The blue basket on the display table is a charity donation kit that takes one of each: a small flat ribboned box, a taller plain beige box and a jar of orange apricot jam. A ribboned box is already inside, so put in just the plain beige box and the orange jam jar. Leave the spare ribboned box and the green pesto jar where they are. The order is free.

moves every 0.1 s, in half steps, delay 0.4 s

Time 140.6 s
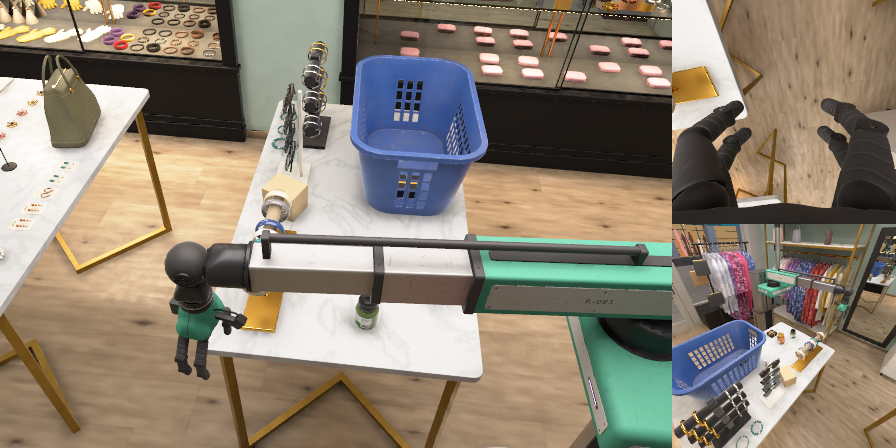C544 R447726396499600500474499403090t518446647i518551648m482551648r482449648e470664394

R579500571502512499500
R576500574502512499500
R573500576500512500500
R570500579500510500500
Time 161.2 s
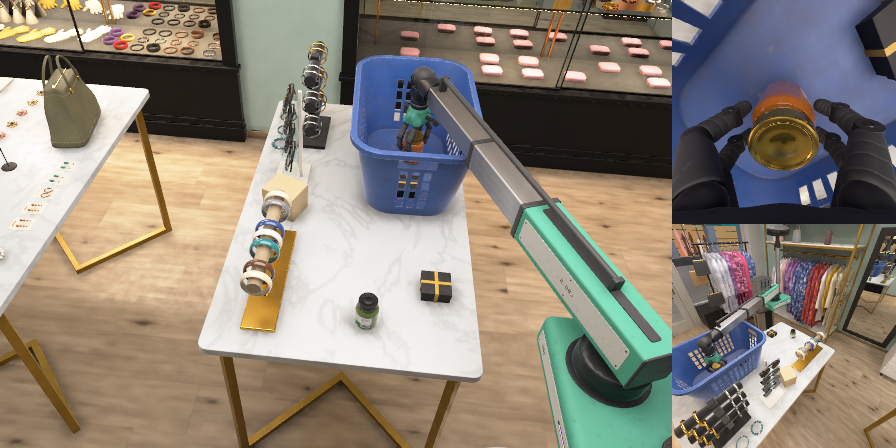C544 R575767626500600500432500426076t519453646i518545647m482545647r482455647e582705602

R500498500
R500492500e500492500
R500482500e500482500
R500472500e500472500
R500462500e500464500
R500454500e500458500
R500448500e500456500
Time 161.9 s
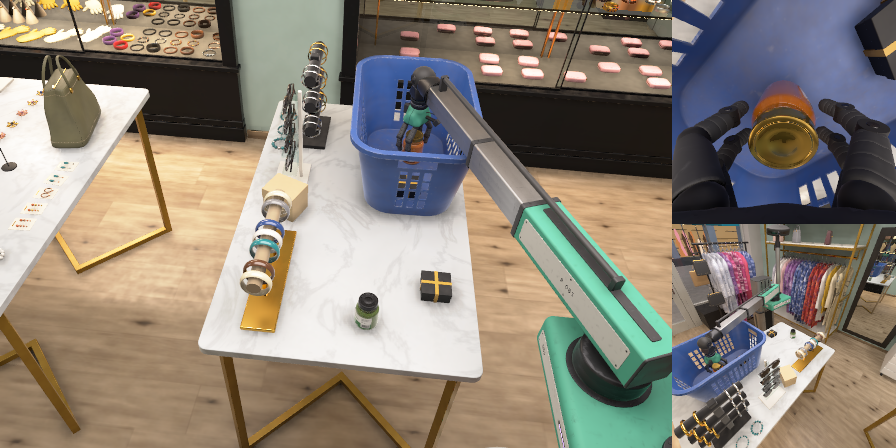C544 R575766626500600500432500426078t519453646i518547647m482547647r482453646e582704602

R500444500e500456500
R500444500e500458500
R500444500e500458500
R500442500e500458500
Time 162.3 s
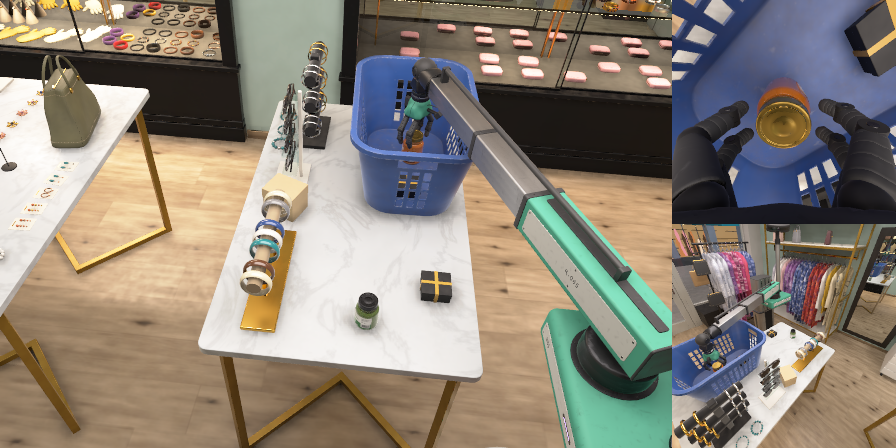C544 R575758626500600500432500426078t519453646i518547647m482547647r482453646e582697602

R500444500e500458500
R500444500e500458500
R500444500e500456500
R500444500e500458500
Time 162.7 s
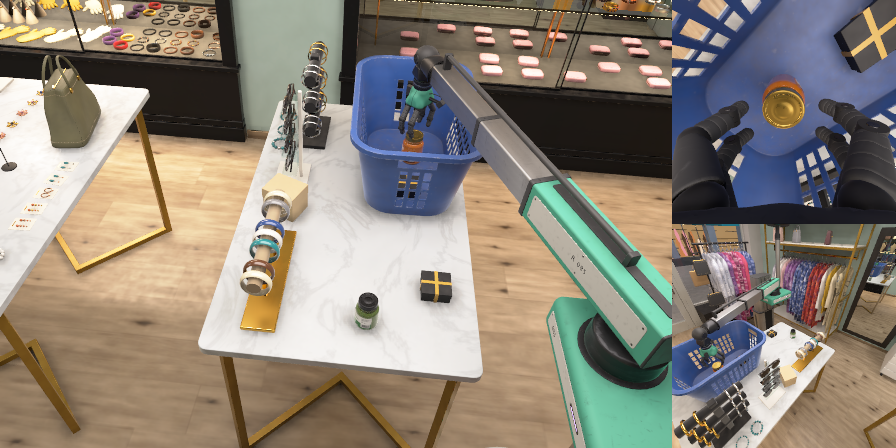C544 R575748626500600500432500426078t519453646i518547647m482547647r482453646e582687602

R500444500e500458500
R500442500e500458500
R500444500e500456500
R500442500e500458500
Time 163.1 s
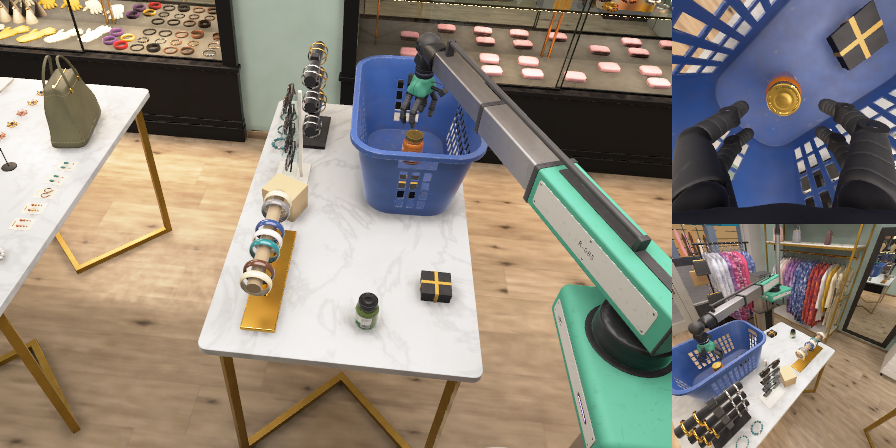C544 R575738626500600500432500426078t519453646i518547647m482547647r482453646e582677602

R500442500e500458500
R500444500e500458500
R500444500e500458500
R500444500e500458500
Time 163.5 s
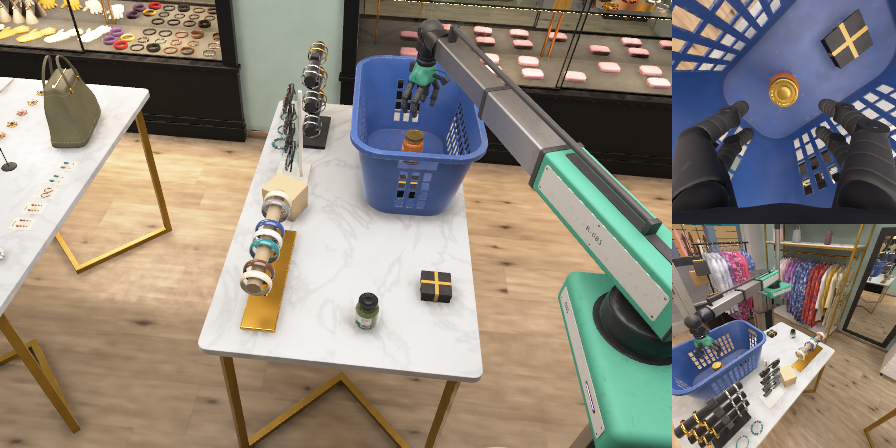C544 R575727626500600500432500426078t519453646i518547647m482547647r482453646e582664602

R500444500e500458500
R500448500e500456500
R500456500e500456500
R500470500e500470500
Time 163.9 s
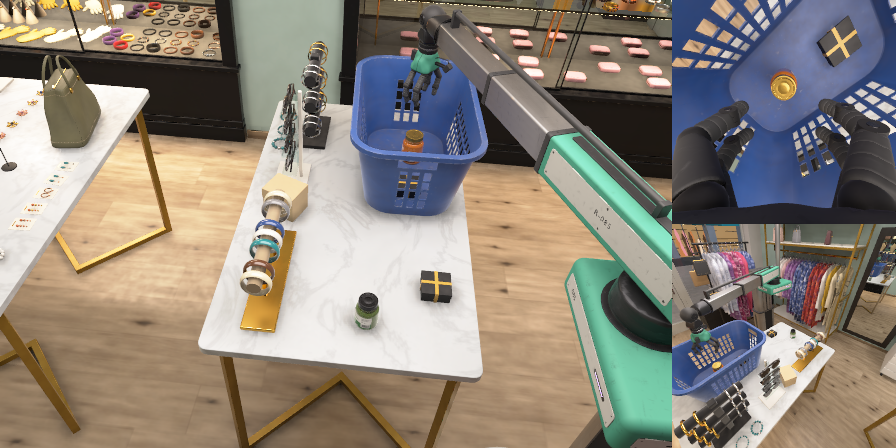C544 R575718626500600500432500426078t519453646i518547647m482547647r482453646e582657602

R500486500e500486500
hold
hold
R488502486500504500500t500497500i500503500m500503500r500497500
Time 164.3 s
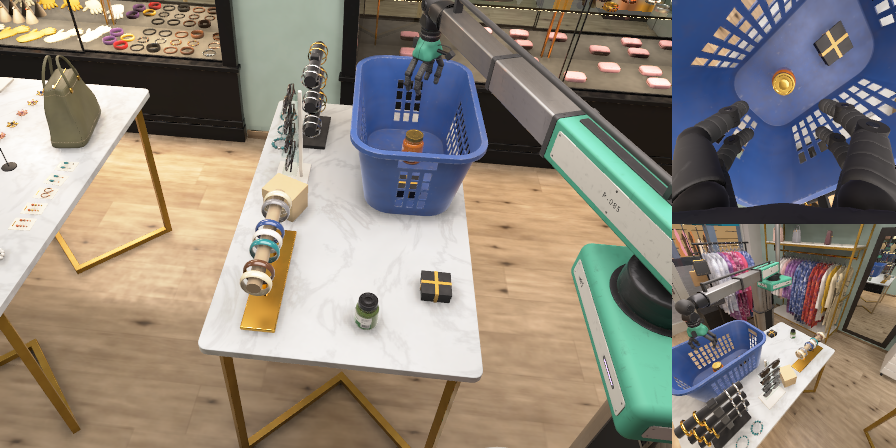C544 R575708626500600500432500426078t519453646i518547647m482547647r482453646e582647602

R472502470500508500500t500489500i500511500m500511500r500488500
R460500456500514500500t500481500i500519500m500519500r500480500
R454500446500520500500t500479501i500524500m500524500r500476500
R443500437501526502500t500485501
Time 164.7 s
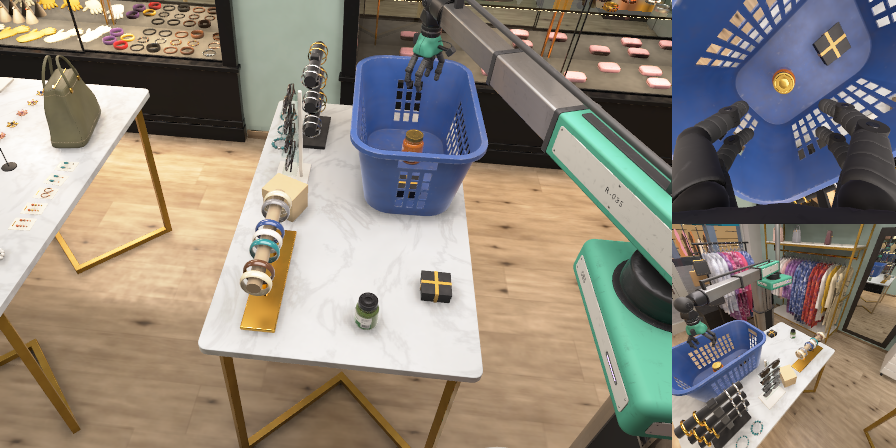C544 R575706626500600500432500426078t519453646i518547647m482547647r482453646e582645602

R437500431503530501500
R431500427500532500500t500496499
R427500424500532500500t500498499
R425500423501532502500
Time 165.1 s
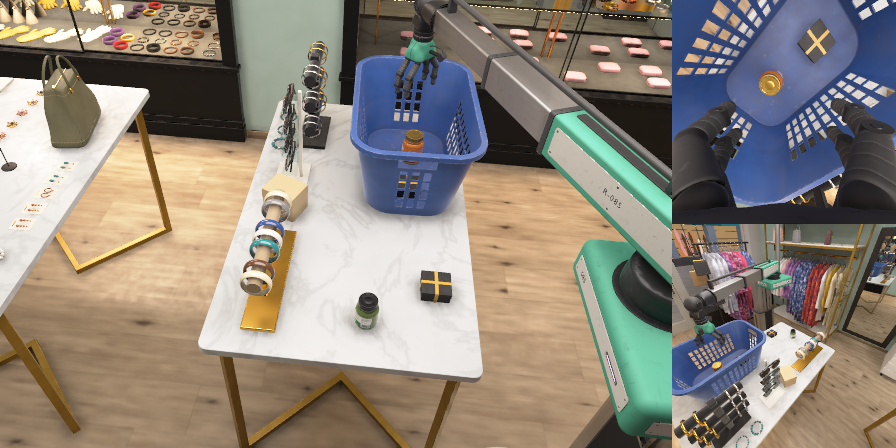C544 R567707617500600500425500434115t519435647i518565647m482565647r482434647e575645593

R425500423501530502500
R424500426501530502500
R421500429501532502500
R420500432499532503500
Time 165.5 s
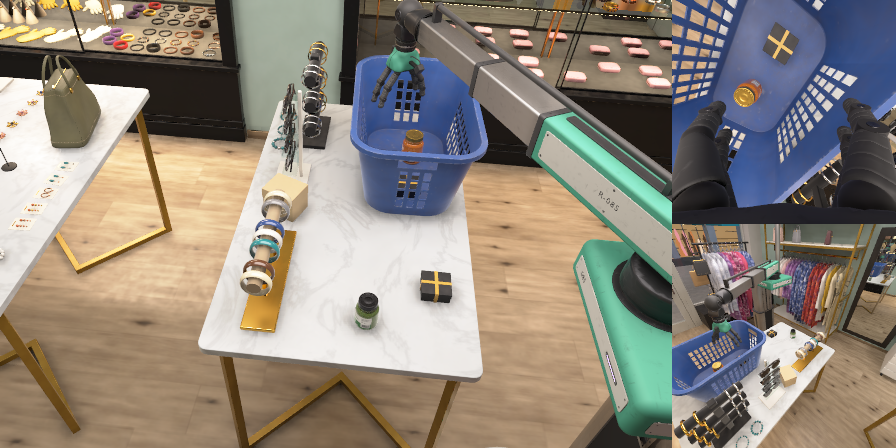C544 R552707601500600501411501454126t519426647i518574647m482574647r482426647e562645577

R419500434499530503500
R416500438501530502500
R410500440500532500500
R408500445498532501500
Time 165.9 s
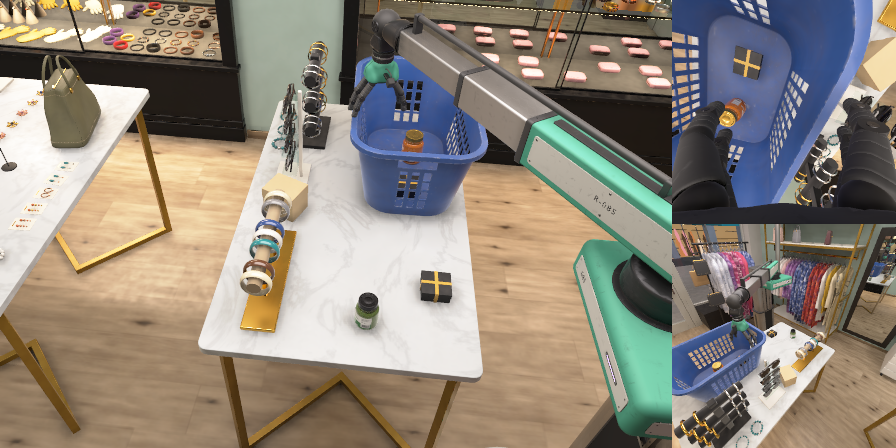C544 R535707584499600503403500476126t519426646i518574647m482574647r482426647e547645561

R405500455499530503500
R405500464499530503500
R402500472498532501500
R404500482497532499500
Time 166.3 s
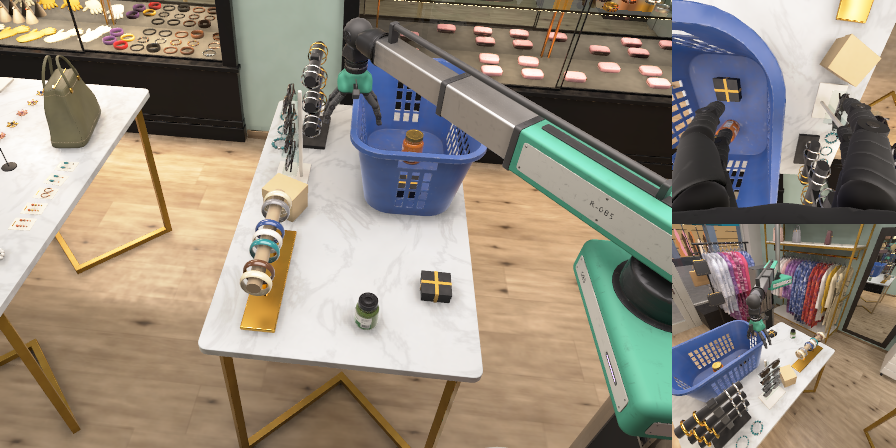C544 R513706569499600503400499504126t519426646i518574647m482574647r482426647e526645546

R407500489497530499500
R416500496498528501500
R426500500498524501500
R444500506498516501500
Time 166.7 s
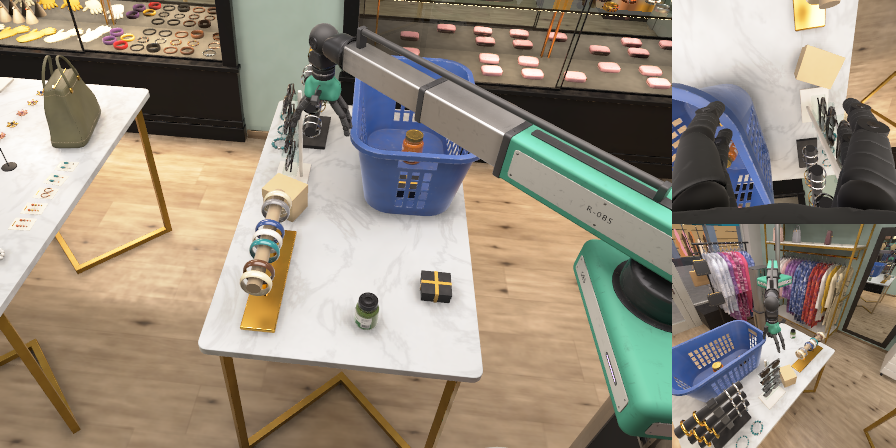C544 R494707561499600502403499525126t519426646i518574647m482574647r482426647e511645541

R458500509498510501500
R479500507
hold
hold
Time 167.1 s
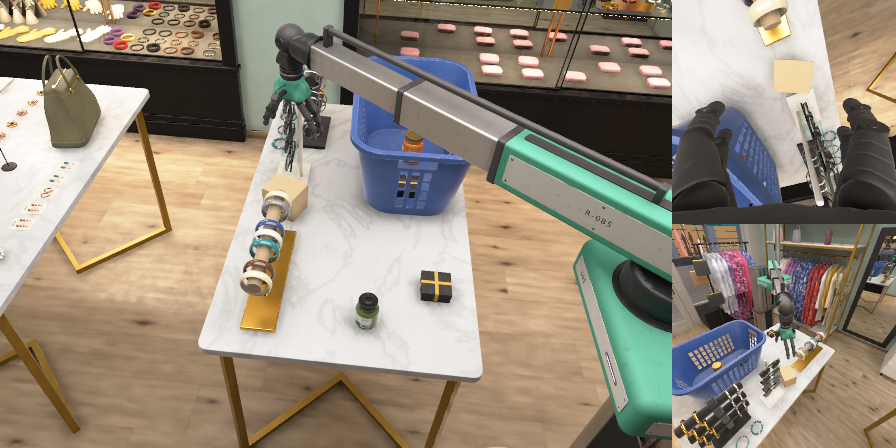C544 R474707560500600501411500546126t519426646i518574647m482574647r482426647e490645542

hold
hold
R501500502
hold
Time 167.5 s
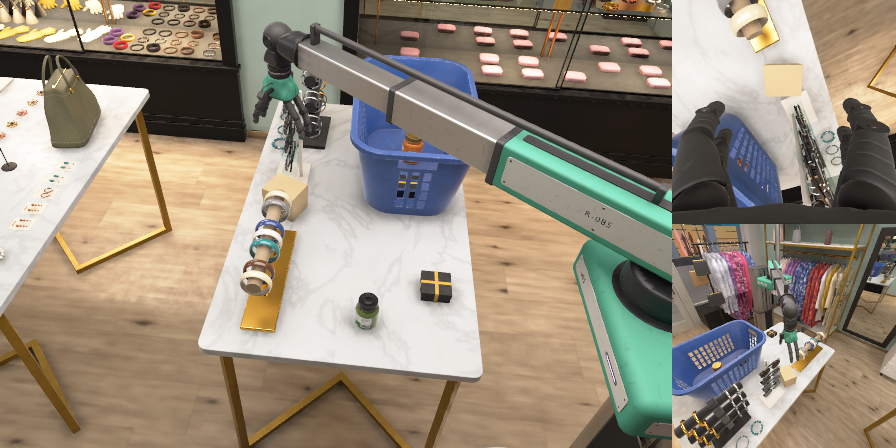C544 R470707561500600500413500549126t519426646i518574647m482574647r482426647e488645544

hold
hold
R500502500
R500510500e498510501
R500522500e498522501
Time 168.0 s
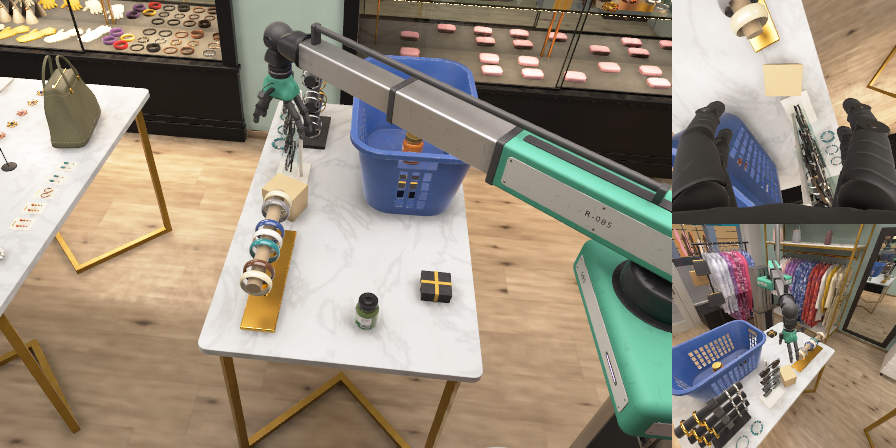C544 R470707561500600500413500549126t519426646i518574647m482574647r482426647e488645544

R500532500e498532501
R500542500e499538503
R500552500e499542503
R500556500e499544503
R500556500e499544503
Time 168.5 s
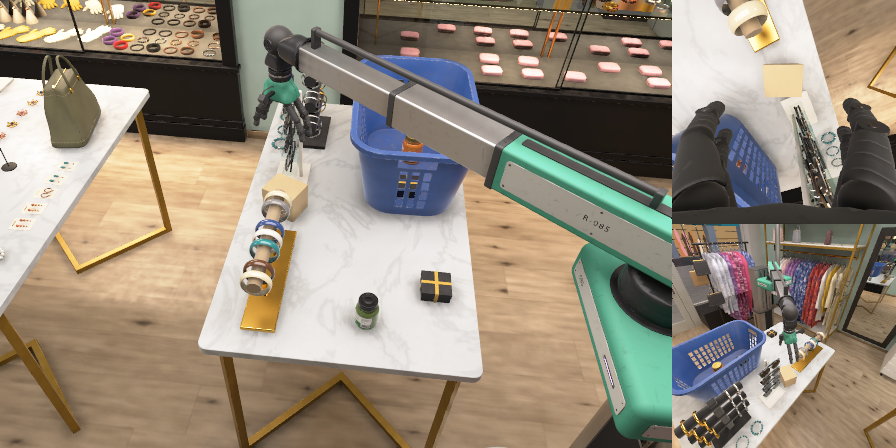C544 R470711561500600500413500549126t519426646i518574647m482574647r482426647e488649544

R500558500e498542501
R500556500e498542501
R500556500e498542501
R500556500e499542503
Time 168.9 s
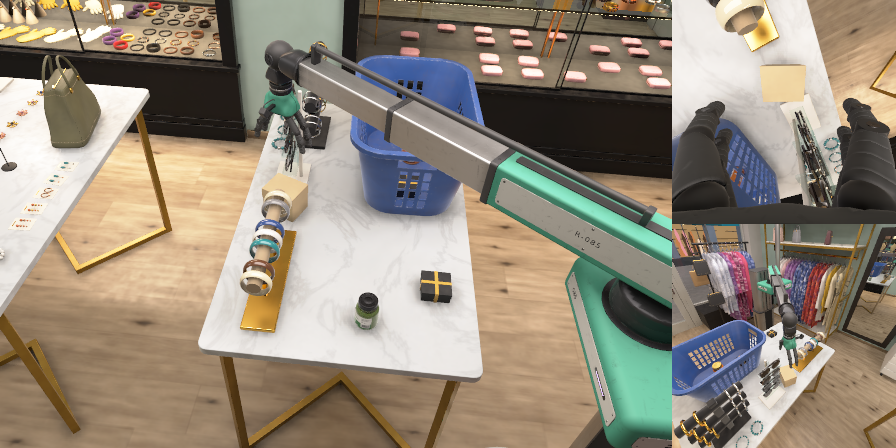C544 R470720561500600500413500549126t519426646i518574647m482574647r482426647e488657544

R500558500e499542503
R500556500e499542503
R500558500e499542503
R500558500e499542503
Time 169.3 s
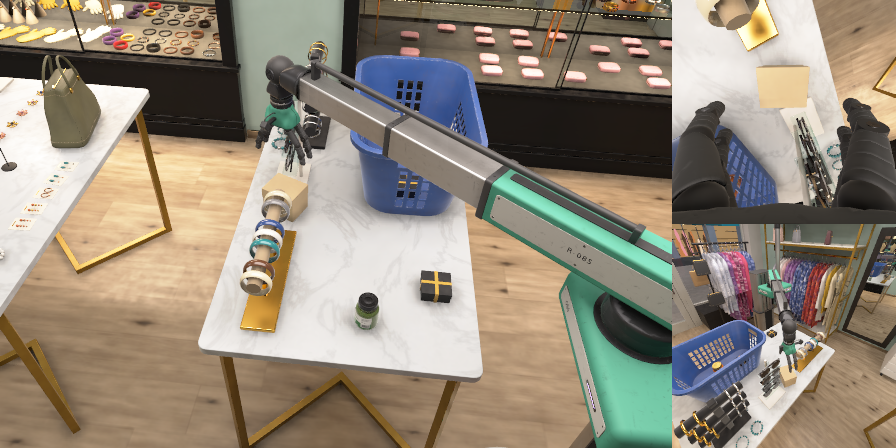C544 R470730561500600500413500549126t519426646i518574647m482574647r482426647e488667544

R500556500e498542501
R500556500e498542501
R500556500e498542501
R500556500e499544503
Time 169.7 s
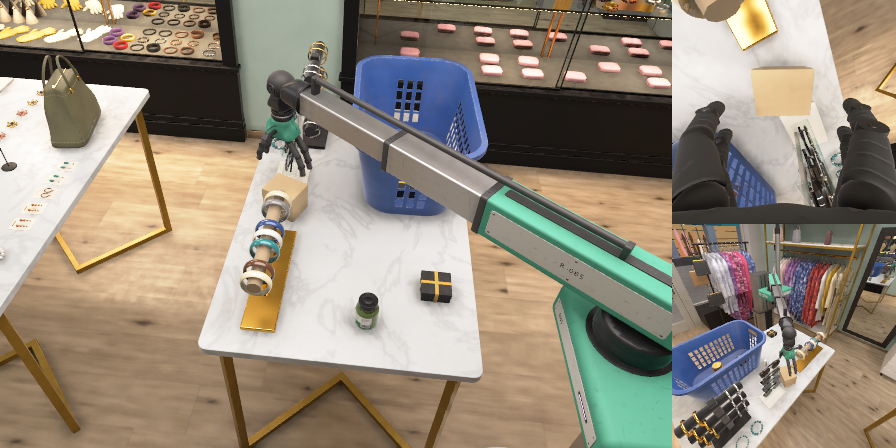C544 R470740561500600500413500549126t519426646i518574647m482574647r482426647e488677544

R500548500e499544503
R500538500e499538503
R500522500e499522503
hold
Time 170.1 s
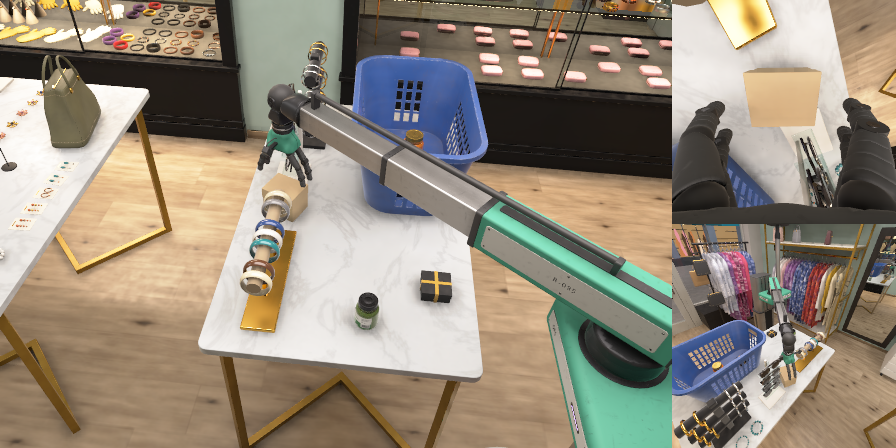C544 R470750561500600500413500549126t519426646i518574647m482574647r482426647e488687544

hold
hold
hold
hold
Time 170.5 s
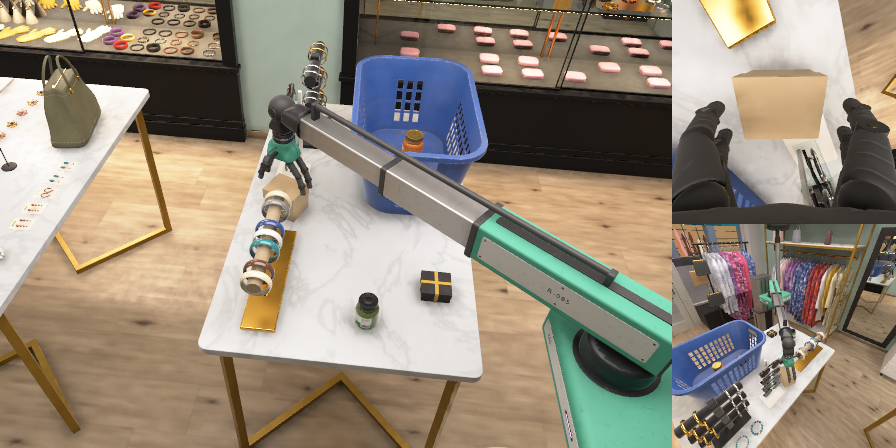C544 R470756561500600500413500549126t519426646i518574647m482574647r482426647e488695544

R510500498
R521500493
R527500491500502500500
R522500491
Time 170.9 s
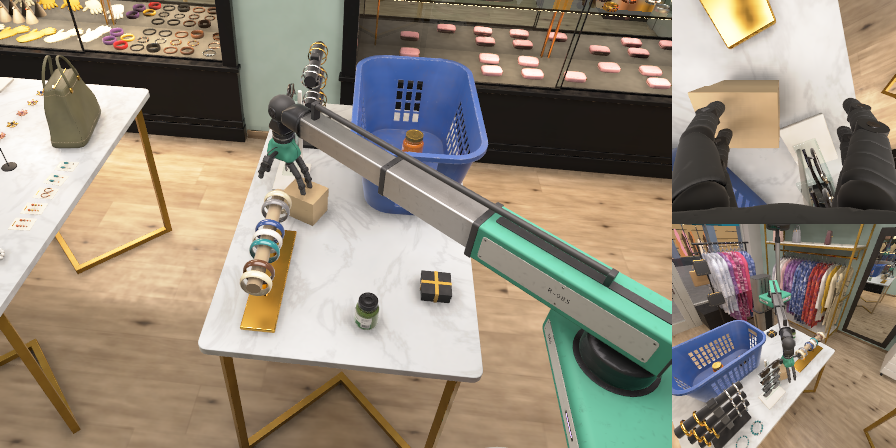C544 R470756561500600500413500549126t519426646i518574647m482574647r482426647e488695544

R513500495
hold
hold
hold
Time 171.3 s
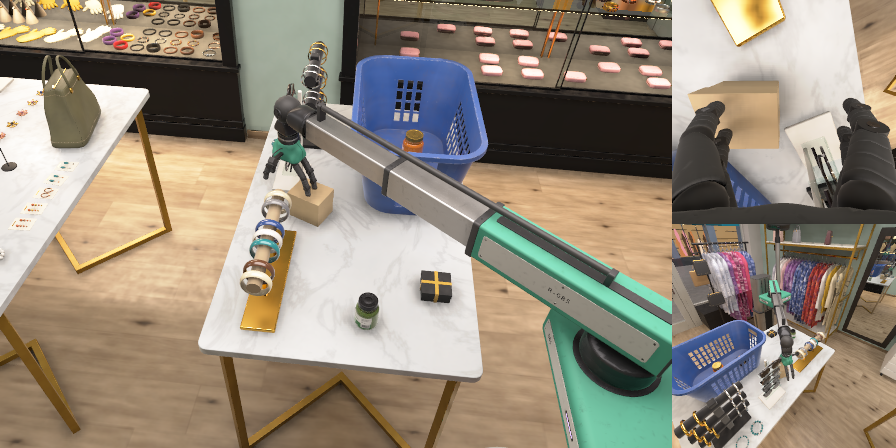C544 R475756560500600500413500549126t519426646i518574647m482574647r482426647e492695542

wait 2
R502500499500494500500t500505500i500496500m500495500r500504500
R504500498500488500500t500506500i500495500r500505500
R508500499500480500500t500505500r500505500
R510500498500470500500t500504500i500496500m500496500r500504500
R510500498500466500500t500500501i500499500m500499500r500501500
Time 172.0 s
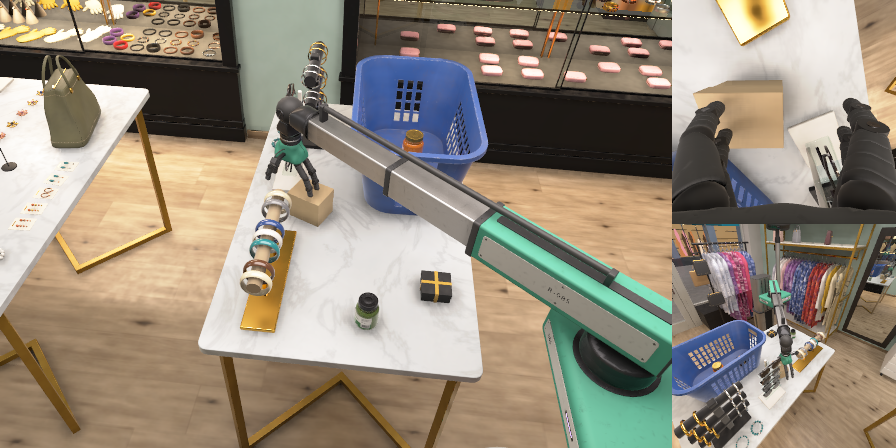C544 R476756559500600500413500549126t519426646i518574647m482574647r482426647e493695542

R509500496500466500500t500504502i500492502m500492502r500508502
R512500497500466500500t500501500i500498500m500498500r500502500
R512500497500466500500t500503500i500494501m500494501r500506501
R510500498500466500500t500510501i500485502m500485502r500515502
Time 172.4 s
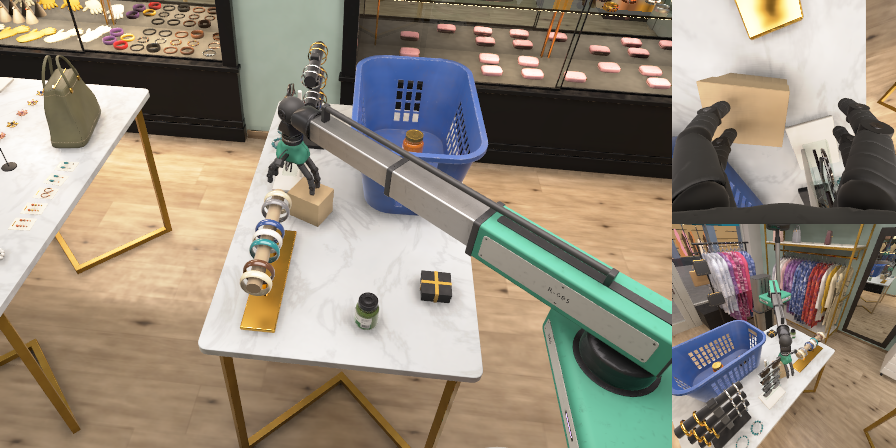C544 R477756559500600500406500535120t519432647i518569647m482568647r482432647e495695541

R509500496500464500500t500501500i500499500m500499500r500501500
R512500497500466500500t500497499i500505498m500506498r500494498
R512500497500466500500
R510500498500466500500i500506498m500506498
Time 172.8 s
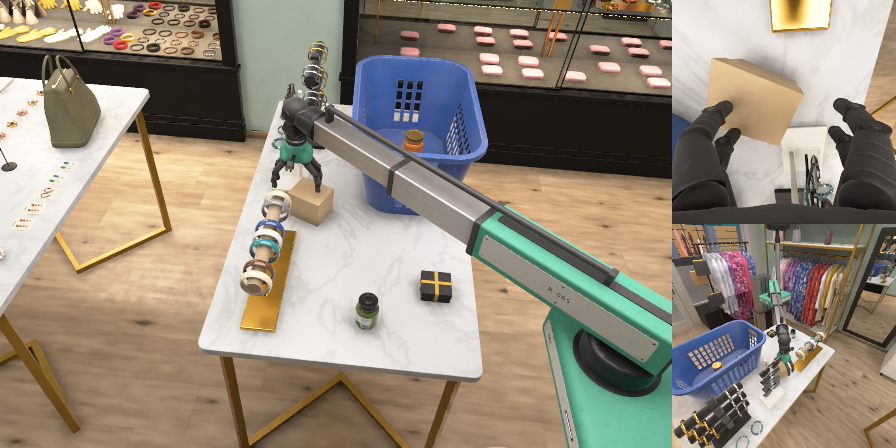C544 R480756559500600500400500509113t519435647i518564648m482563648r482437648e497695541

R510500498500466500500
R512500497500466500500
R512500497499466498500
R510500498499466498500
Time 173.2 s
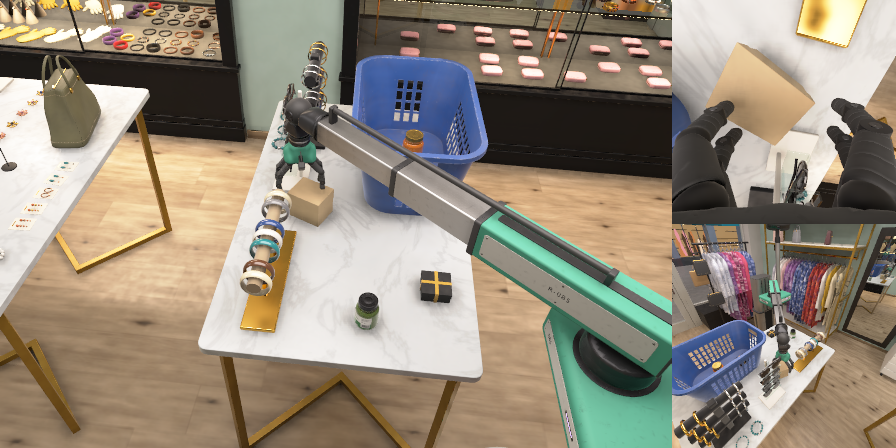C544 R482756558500600500402500479113t519435647i518564647m482564647r482436647e500695540

R510500498500466500500
R512500497500466500500
R512500497500466500500
R510500498500466500500
